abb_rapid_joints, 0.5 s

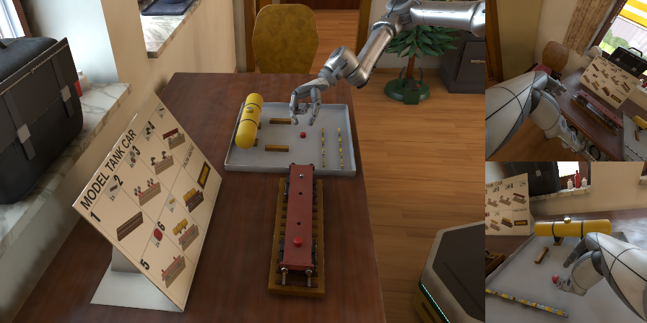R joints 35 79 -58 112 24 -24 117, 663 -334 45, 27 63 -73, 93 -38 2, 14, tips 15 29 134, 16 72 136, 7 47 80, -11 44 72. L joints -52 101 54 135 72 -29 109, 532 350 291, 31 -76 -57, -88 -45 12, 104, tips 9 10 133, 25 -112 135, 6 -113 135, -11 -113 131. Torso joints 577. Base. Camera 1066 740 707, -15 -80 -58, -97 22 -5
T_ROB_R: MoveAbsJ [34.6,79.1,-58.1,112.1,24.1,-24.4,116.9], vmax, fine, tool0;
T_ROB_R: g_MoveTo 14.1;
T_ROB_R: Set_thumb [15.0,29.2,134.1];
T_ROB_R: Set_index [16.4,72.0,135.5];
T_ROB_R: Set_middle [7.0,46.9,80.1];
T_ROB_R: Set_ring [-10.5,43.6,71.6];
T_ROB_L: MoveAbsJ [-52.0,101.3,54.5,135.1,72.0,-29.4,109.2], vmax, fine, tool0;
T_ROB_L: g_MoveTo 103.7;
T_ROB_L: Set_thumb [8.8,9.9,133.1];
T_ROB_L: Set_index [24.9,-112.5,134.8];
T_ROB_L: Set_middle [6.5,-112.6,135.3];
T_ROB_L: Set_ring [-11.3,-113.2,131.3];
Set_torso [576.9];
Set_base [0.0,0.0,0.0];

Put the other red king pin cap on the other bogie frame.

T_ROB_R: MoveAbsJ [33.8,78.2,-57.7,111.5,23.2,-24.4,117.0], vmax, fine, tool0;
T_ROB_R: g_MoveTo 14.5;
T_ROB_R: Set_thumb [15.2,29.2,134.1];
T_ROB_R: Set_index [16.3,72.5,135.5];
T_ROB_R: Set_middle [6.9,46.9,79.8];
Set_base [0.0,0.2,0.0];
